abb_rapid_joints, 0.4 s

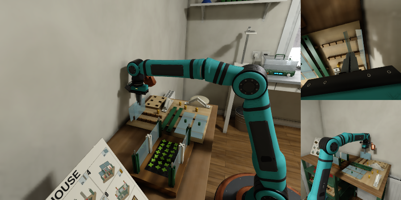R joints 10 16 80 0 85 85, 807 -129 118, 0 0 -100, 100 -9 0, 2. Camera 423 697 620, 31 -83 -47, -94 -33 -4
MoveAbsJ [9.9,15.7,79.5,0.2,84.8,85.3], vmax, fine, tool0;
g_MoveTo 1.8;

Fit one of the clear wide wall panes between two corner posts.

MoveAbsJ [9.3,14.9,76.5,0.3,88.3,84.2], vmax, fine, tool0;
g_MoveTo 0.0;
